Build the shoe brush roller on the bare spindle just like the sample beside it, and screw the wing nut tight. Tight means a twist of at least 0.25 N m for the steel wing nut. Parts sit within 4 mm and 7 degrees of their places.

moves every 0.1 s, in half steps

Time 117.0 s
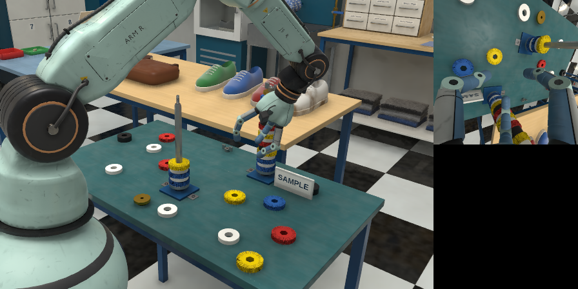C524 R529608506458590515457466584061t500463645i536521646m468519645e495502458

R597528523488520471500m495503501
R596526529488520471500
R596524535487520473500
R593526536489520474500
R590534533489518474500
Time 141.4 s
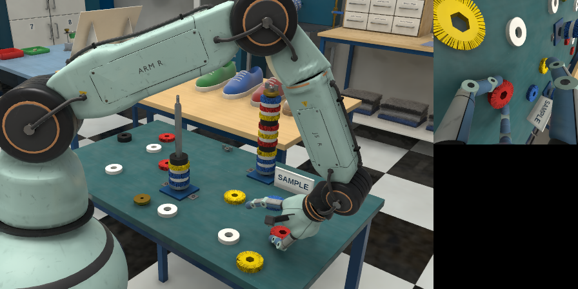C524 R536641459459575552519451585089t500485646i571541647m446528647e518520427

R481446514
R469428524
R458418534
R448418541
R442420545502500501500
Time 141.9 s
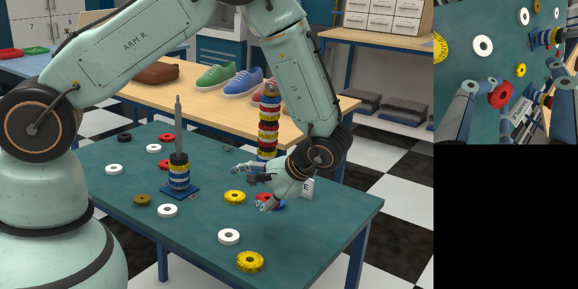C524 R527623466459575552519451585089t500485646i571541647m446528647e507502431

R440424545
R440426547
R439430548501502503500
R438430550
R438428550
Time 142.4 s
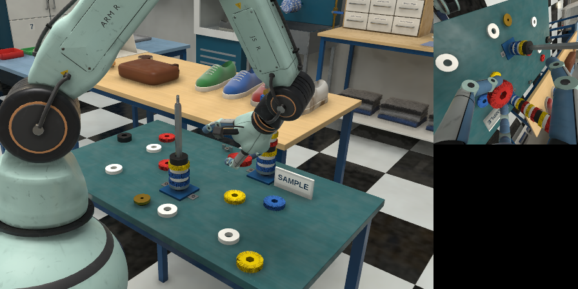C524 R511603479459574553521451585089t500485646i571541647m446528647e488484436

R436428550500500500500
R437430548500502500500
R439428548502504501500
R441428549
R439428548501504503500
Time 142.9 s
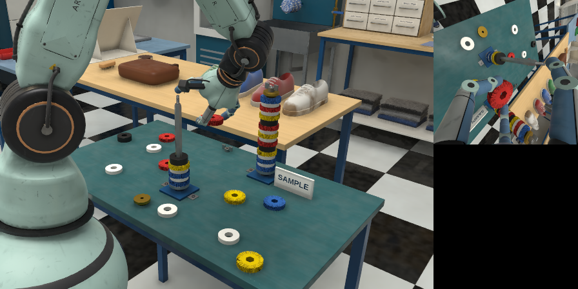C524 R492582493461575554522451584089t500485646i571541647m446528647e465471436

R440432551501506503500
R436442556502506501500
R434454560502504501500
R442476552502502501500
R455496542502502501500
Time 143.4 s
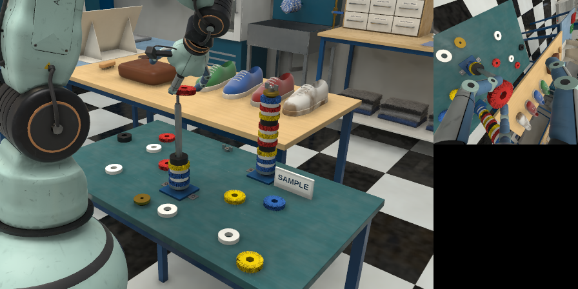C524 R476570508463575555526451583089t500485646i571541647m446528647e449466431

R472506527
R485506515
R493504506
R497502503
hold
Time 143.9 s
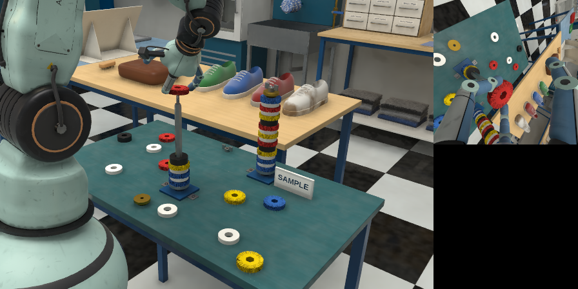C524 R472571511463574556527451583089t500485646i571541647m446527647e448466431

R499500502
hold
hold
R500504500503498497500
R499508497505496493500
R499516497506494490500
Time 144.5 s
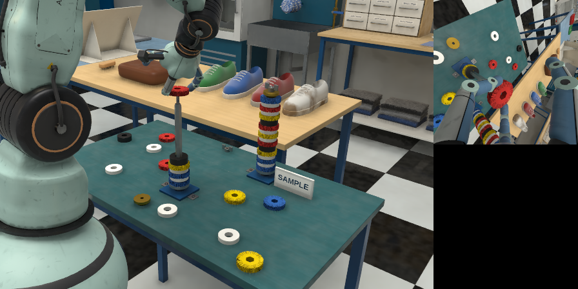C524 R472572511464574557523448582089t500485646i571541647m446527647e448466431

R498526499508494490500
R500536500
R500540500501498498500
R500534500
R500524500
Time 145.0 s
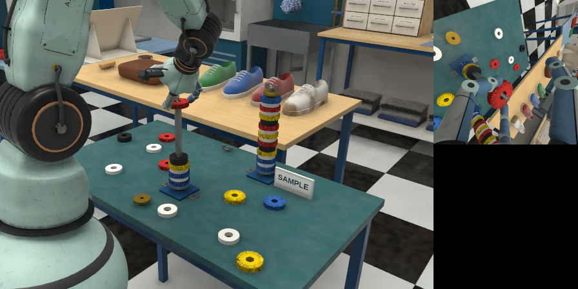C524 R472581511465573558519445581089t500485646i571541647m446527647e453468436

R501520498
R500524500
R500538500
R500556500
R500576500
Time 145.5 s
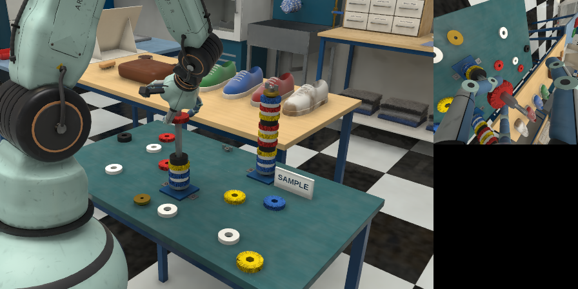C524 R472592511465573558519445581089t500485646i571541647m446527647e459471442

R500592500
R500596500
R500590500
R498568499
R497542497
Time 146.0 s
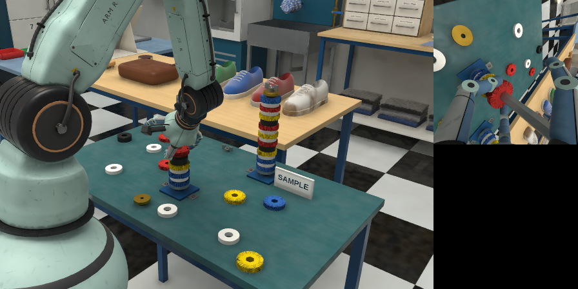C524 R472614511466573558519445581089t500485646i571541647m445527647e474484456

R497520497
hold
R498500499
hold
Rt500498501m494504500
Rt500496502m492505499
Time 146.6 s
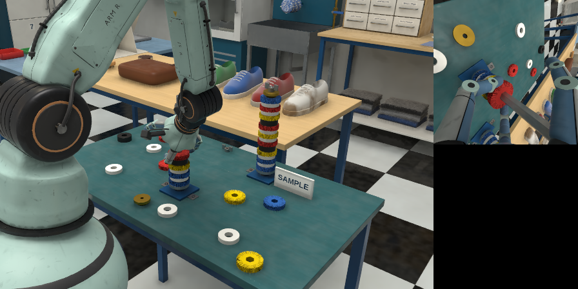C524 R472616511466574559519445581089t500486646i571541647m445528647e476486458

Rt500495503m491505499
Rt500498501m495503499
Rt500501499m502501500
Rt500503498m505500500
Rt500502499
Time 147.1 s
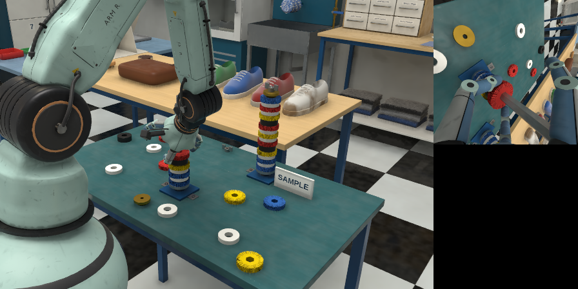C524 R472616511466574558519445581095t500484647i571541647m441533646e476486458

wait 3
R498500499m501501500
R497498497
R500490489
R507480477
R512462455500496500500
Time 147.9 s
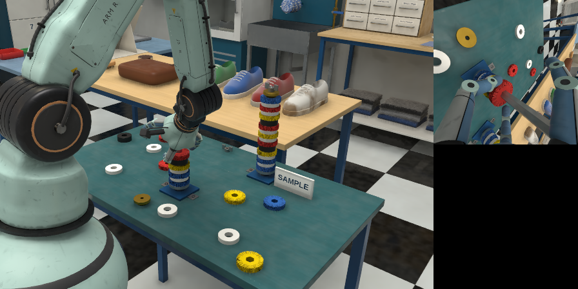C524 R472614508466574559519444581094t500484647i571541647m442534646e475484455

R510450439499492502500
R494456435497484501500
R475472444497476503500
R453494468497468503500
R434516492497464503500
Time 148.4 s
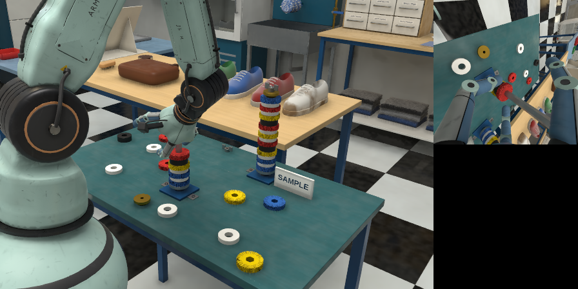C524 R468605494456574551506446584094t500485647i571541647m442534646e470477446

R421534517496468505500
R418544537494476504500
R422546552
R427548563497502503500
R432548570497514503500
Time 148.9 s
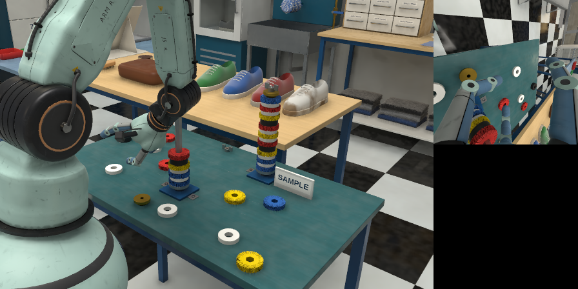C524 R446616504446574540493449586094t500485647i571541647m442534646e469485462

R437546574497522501500
R440546577499526502500
R445548577499528502500
R446550577499528502500
R447550576499524502500
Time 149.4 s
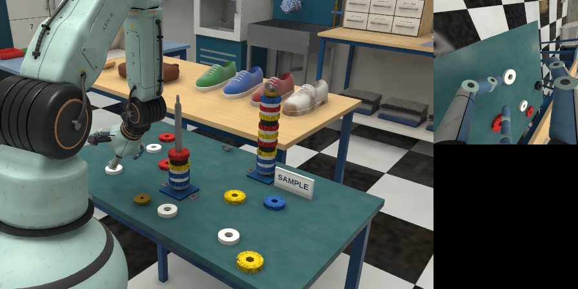C524 R430630525454575548513452587094t500485647i571541647m442534646e459496481

R454544563500516500500
R464536550502510501500
R477522534502506501500
R488512519
R494506508
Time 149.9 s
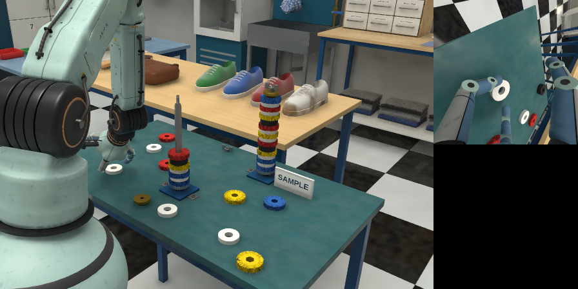C524 R422638536458574552520452585094t500485647i571541647m442534646e451505490

R498504506
hold
hold
hold
R501508507
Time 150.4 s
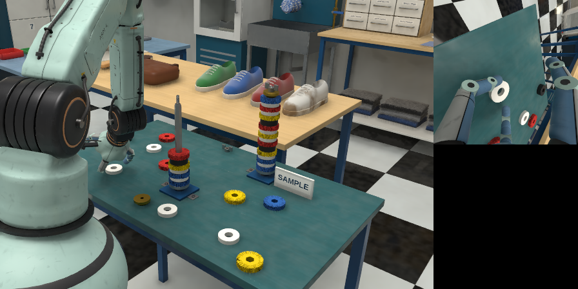C524 R421638537458574552521452585094t500485647i571541647m442534646e451505491

R503516514
R503520514
R501522507
hold
R500506500m499498501
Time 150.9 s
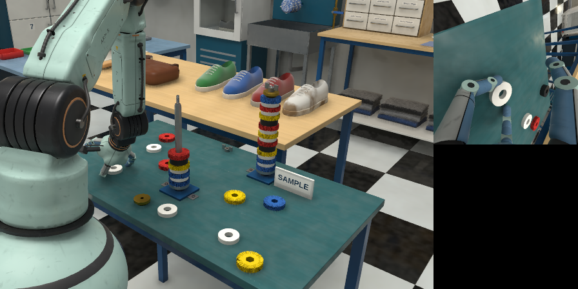C524 R422643539458574552521452585094t500485647i571541647m443536646e452510493

Rm497496501
Rm496494501
Rm506489501
Rm514487501
hold
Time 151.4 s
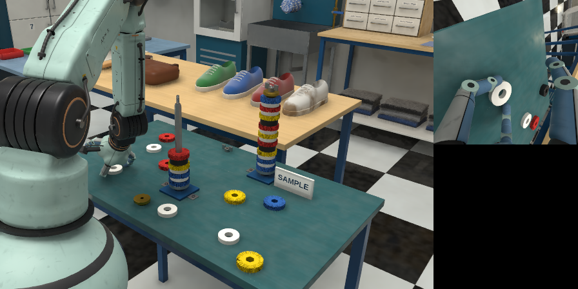C524 R422643540459574553520451585087t500484647i571541647m451530647e451510493

Rm510489501
Rm506492500
Rm506491500
Rm508491499
Rm509490499
Rt500501499
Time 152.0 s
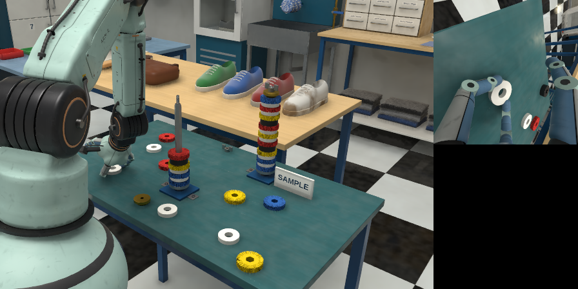C524 R422643540458574553521451585082t500484647i571541647m458526648e451510493

Rt500502499
hold
Rt500503499
Rt500504499
R498500499
R501488498t500505499
